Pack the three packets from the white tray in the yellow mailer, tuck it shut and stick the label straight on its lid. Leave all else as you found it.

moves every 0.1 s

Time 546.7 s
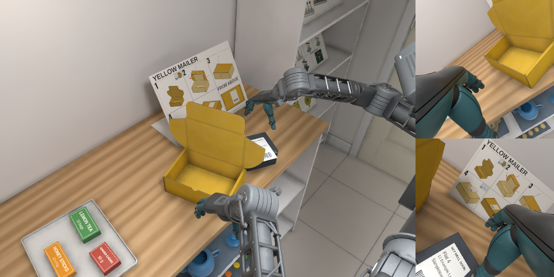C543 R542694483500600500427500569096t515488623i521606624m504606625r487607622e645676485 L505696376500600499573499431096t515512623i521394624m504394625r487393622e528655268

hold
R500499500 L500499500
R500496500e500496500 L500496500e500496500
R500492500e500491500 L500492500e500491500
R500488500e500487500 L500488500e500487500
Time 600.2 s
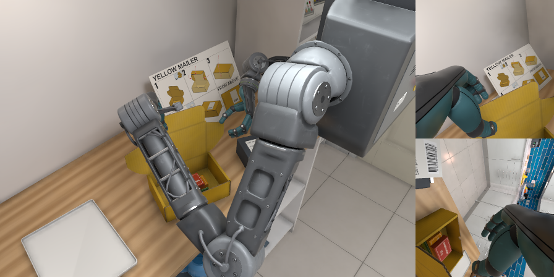C543 R512681456422553466550519415048t515516624i521579626m504579625r488579622e622657507 L464654433521592534537525410044t515483624i521424625m504423625r487423621e510654329

R503505494495509496500 L500495504
hold
hold
R500500500500500500500
hold
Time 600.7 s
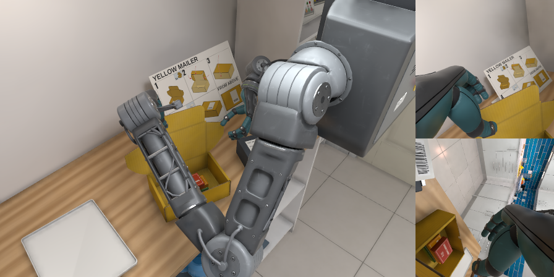C543 R513682455422553468546515412048t515516624i521579626m504579625r488579622e624658505 L464653434521591535537526411044t515483624i521424625m504423625r487423621e509655330

R500501499499501500500
R501504496497506497500 L501499503501501499500
R502507492494512494500 L502498506
R502509490492515493500e515508483 L503497509501502499500e497504508
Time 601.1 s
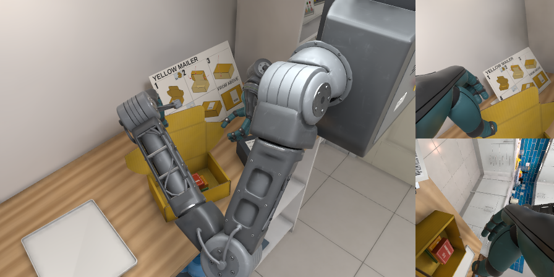C543 R513683454421555472540511409048t515516624i521579626m504579625r488579622e626659503 L464652435522591536536526411044t515483624i521424625m504423625r487423621e508655331

R502509490491516493500 L504498509501502498500e496504509
R501509491491516493500 L503499509502502498500
R501509491492516493500 L503499509502502499500
R500509491492516493500 L503498509501502499500
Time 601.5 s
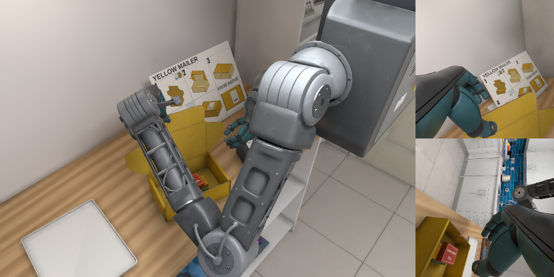C543 R514688450422561484515494401048t515516624i521579626m504579625r488579622e632662495 L466651439525589537534528410044t515483624i521424625m504423625r487423621e507656334

R500510492492516493500 L503499509501502499500
R499510493492515492500 L503499509501502499500
R499510493492515492500 L503499509501502499500
R497511493493516492500 L503500508501502499500
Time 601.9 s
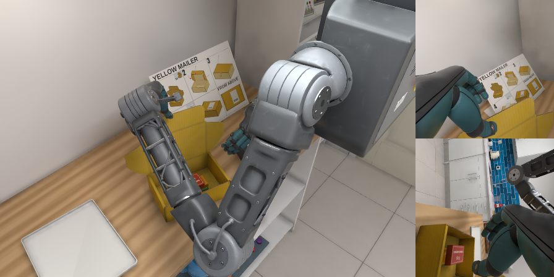C543 R513692447428569494491482402048t515516624i521579626m504579625r488579622e636665487 L467651443528589537532528409044t515483624i521424625m504423625r487423621e505657337

R497511494493516492500 L503501507501502499500
R496511494493515491500 L503502506501502499500
R496511495493515491500 L503502507500502499500
R494511495493515491500 L503502507500502499500
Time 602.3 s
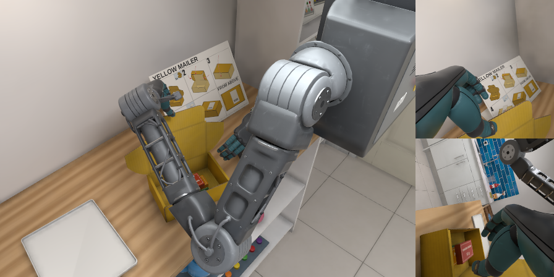C543 R512697445435576501469475408048t515516624i521579626m504579625r488579622e637667476 L469652446530588537530529409044t515483624i521424625m504423625r487423621e504657339

R494512496493515491500 L502502506500502499500
R493513497494515490500 L502502506
R492513497494515490500e492503475 L503502506500502499500
R491513497494515490500e490502487 L503502506
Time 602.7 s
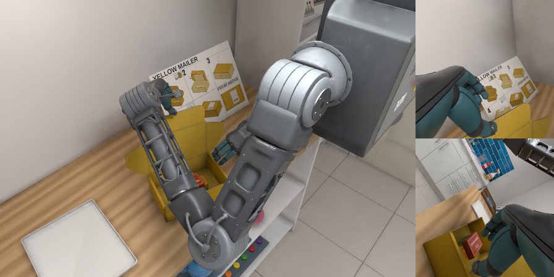C543 R510704443449586506443472423048t515516624i521579626m504579625r488579622e635669463 L470653449533587536527528408044t515483624i521424625m504423625r487423621e502657341

R492512498495514490500e489502495 L503502506500502499500
R495507499497508494500e493501498 L502501504
R498502500499503498500e498500499
hold
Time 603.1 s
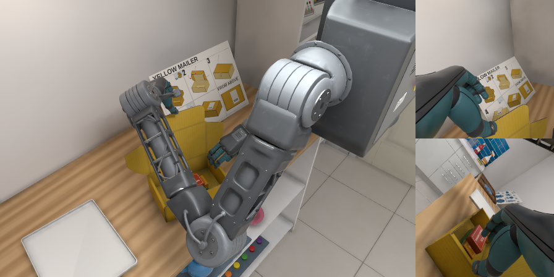C543 R508707443459591508431475432048t515516624i521579626m504579625r488579622e632670462 L471653450534587535526528407044t515483624i521424625m504423625r487423621e501657342

hold
R498514504500499500500t500505500i500495500m500495500r500495500 L499515500499499499500t500495500i500505500m500505500r500505500
R496527508 L499528501498498499500
R497529508500499500500i500495500m500495500r500495500 L500530501498499499500t500495500i500504500m500505500r500505500
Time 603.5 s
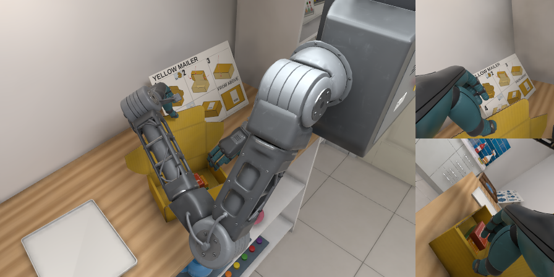C543 R507713445459591508431475432041t515519624i521575626m504575625r488575622e631670464 L471659450535587535527526407037t515479624i521428625m504427625r487427621e504658341

R498523504t500504500i500494500m500495500r500495500 L500523500t500496500i500504500m500505500r500505500
R498513501i500494500m500495500r500495500 L500513499t500496500i500504500m500505500r500505500
R500505500t500503500i500494500m500495500r500495500 Lt500496500i500504500m500505500r500505500
Rt500504500i500494500m500495500r500495500 Lt500496500i500504500m500505500r500505500
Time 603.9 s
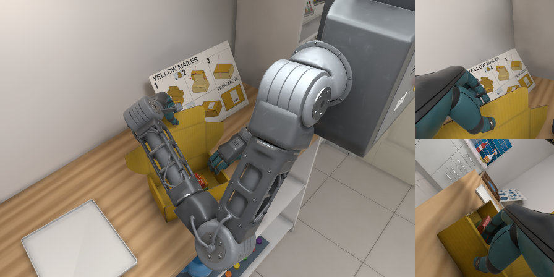C543 R506719446459591507432475431030t515523624i521568626m504569625r488569622e630670465 L471665450535587534527525407027t515475624i521432625m504433625r487433621e506659341

Ri500494500m500495500r500495500 Lt500496500i500504500m500505500r500505500
Rt500504500i500494500m500495500r500495500 L500500500t500496500i500504500m500505500r500505500
Rt500504500i500494500m500495500r500495500 Lt500496500i500504500m500505500r500505500
Rt500504500i500494500m500495500r500495500 Lt500496500i500504500m500505500r500505500
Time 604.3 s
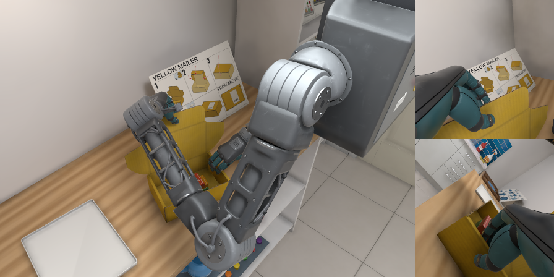C543 R506719446459591507432475431019t516527624i521560626m504563625r488563622e630670465 L471665450535587534527525407016t515470624i521437625m504440625r487439621e506659341

Rt499504500i500494500m500495500r500495500 Lt500495500i500504500m500505500r500505500
Rt499504500i500499499m500495500r500494500 Lt500495500i500505500m500505500r500505500
Rt500505500m500495500r500494500 Lt500495500i500505500m500505500r500505500
Rt500505500m500495500r500494500 Lt500495500i500505500m500505500r500505500
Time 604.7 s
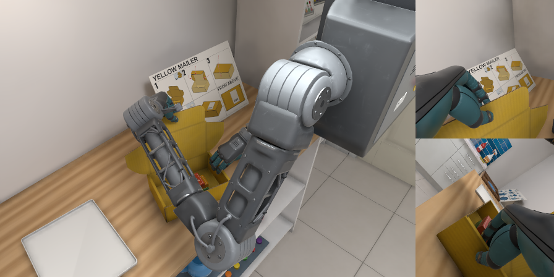C543 R506719446459591507432475431010t515532624i521559626m504556625r488556622e630670465 L471665450535587534527525407004t515464625i521443625m504446625r487446622e506659341

Rt500503500m500495500r500495500 Lt500495500i500505500
Rt500504499i500497499m500499499r500498500 Lt500499500i500501500m500501500r500504500
Rt501512496i500493498m500497498 Lt500492497i499505498m500502499r500503500
R500500500t502520493i499489497m500495497 Lt501484493i499509496m500504497
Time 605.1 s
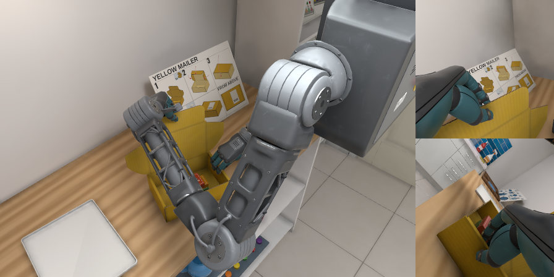C543 R506719446459591507432475431007t515534624i521558625m504555626r487552622e630670465 L471665450535587534527525407000t516462625i521445626m504449626r487451622e506659341

Rt502521492i499488496m500494497 Lt502479491i499512495m501506497
Ri499487495m501493496r500498499
Rt502520492m501492496r500497499 Li499513495r500501500
Rr501496498 Lm500506497
Rr501496498
hold
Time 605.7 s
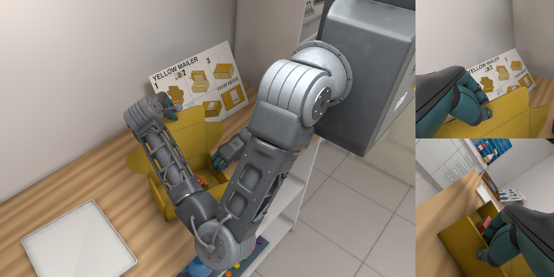C543 R506719446459591508432475431005t515536624i521557625m504554625r488551621e630670465 L471665450535587534527525407000t516460624i520446625m504449625r487452622e506659341

R500499499
hold
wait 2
L498502503507500504500
L496503506514500508500
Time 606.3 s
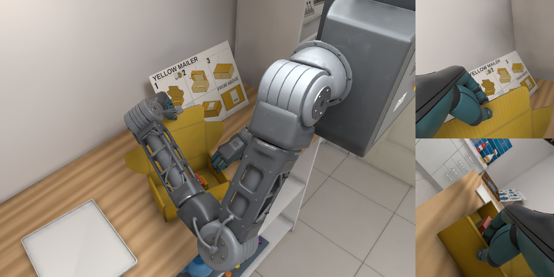C543 R506719445459591507432475431005t516536624i521557625m504554625r488551621e630670465 L470665451532586540526533409000t516460624i520445626m504450625r487452622e507659341

L498505504517500509500
R500500500 L498506501518499509500t500482493i500514494
Rt501520493i499487495r500498499 L500508499518499509500e534509501
L501511497517500510500e534509504
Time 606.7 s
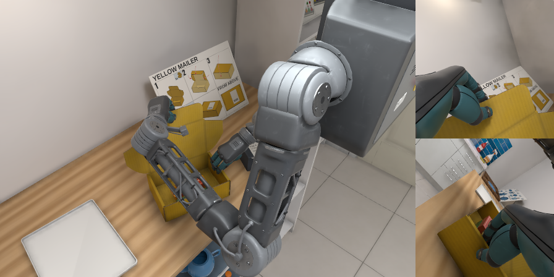C543 R506719445459591507432475431005t515536624i520557625m504554625r488551621e630670465 L469666453521576562520558421000t517457623i519442626m504449625r487452622e520663340

L501514497517500510500t498485494i500518493
L502518497517500509500
L503524496517500509500t496488495i501517494m500508496
L503529495517500509500t500485493m500507496r501503498e522504510
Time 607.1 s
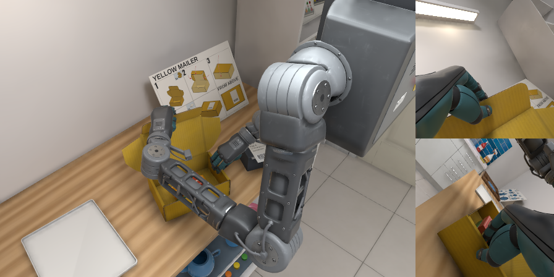C543 R506719446459591508432475431005t515536624i520557625m504554625r487551621e630670465 L469671452511559580510579440000t518455623i521442626m503447626r487451622e533666344

L504533495517500509500e512502506
L503533496516500509500e505503507
L502531498515500508500i498513495e501504512
L502525497514500507500t500481492i499510496e497503511
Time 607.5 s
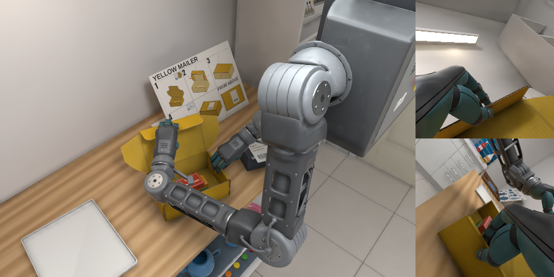C543 R506719446459591508432475431005t515536624i520557625m504554625r487551621e630670465 L470681451505539592499592461000t517460624i521446626m503446626r487448623e536667348

L506511490e500498493
Rt500520492 L511496480500500500500t501479491i499508497r501506497e507492476
L515487471496500497500e515488467
L517485468495500497500
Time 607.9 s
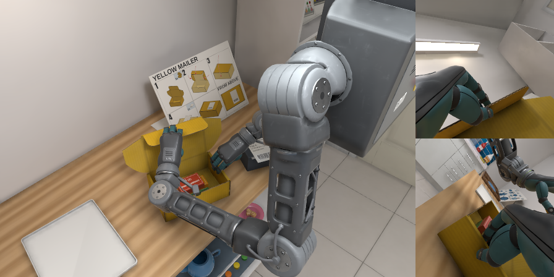C543 R506719445459591507432475431005t515536624i520557625m504554625r487551621e630670465 L475678442504537593498593463000t517459624i520445625m503447626r487449622e539665341

L516486471495500497500e521487475
L513489476
L507494486498500498500
L503498495
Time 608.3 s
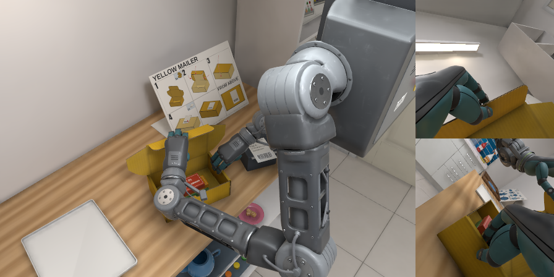C543 R506719445459591507432475431005t515536624i520557625m504554625r487551621e630670465 L479675434504542591500591458000t517458623i520444626m503447625r487450622e546660333

hold
hold
Rt500516495i500491497m500494498r500499500 Lt501485494i500508497m501505498r501503499
Rt500505498i500497499m500498499 Lt500495498i500503499m500502499r500501500
R500498500t500499500i500501500m500501500r500501500 Lt500501500i500499500m500499500r500499500
